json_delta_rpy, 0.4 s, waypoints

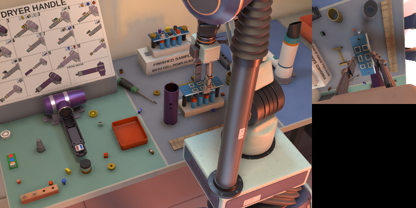R 396 -55 116, 0 0 -100, -100 0 0, 55. Base. Camera -633 562 1125, 67 -29 -68, -39 -92 0

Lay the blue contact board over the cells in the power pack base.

{"arm": {"position": {"x": 0.5, "y": 0.1, "z": -2.8}, "rotation": {"roll": 0.0, "pitch": -0.1, "yaw": 0.0}, "grip": 0.33}, "base": {"forward": -0.1, "left": 0.0, "turn_left": 0.0}}
